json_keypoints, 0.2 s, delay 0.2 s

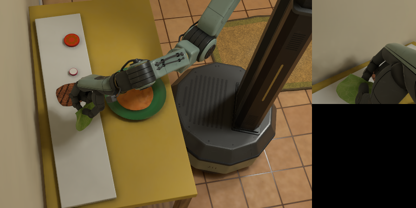R 542 553 120, 24 42 -88, 87 -50 -1, 0, tips 23 44 128, 26 62 131, 8 54 76, -14 52 67. Camera 293 1211 1423, 2 -49 -87, -98 -17 8
{"arm": {"points": [513.3, 502.1, 225.2, 532.9, 557.8, 120.3, 550.2, 547.9, 120.2], "thumb": [23.1, 43.8, 128.4], "index": [26.0, 62.1, 131.0], "middle": [8.3, 54.4, 75.8], "ring": [-14.2, 52.0, 67.5]}}

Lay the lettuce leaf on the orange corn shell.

{"arm": {"points": [433.9, 461.8, 226.0, 452.9, 516.3, 120.3, 470.3, 506.3, 120.2], "thumb": [23.1, 49.8, 125.4], "index": [26.5, 55.4, 127.0], "middle": [8.3, 54.5, 75.8], "ring": [-13.8, 51.4, 67.4]}}
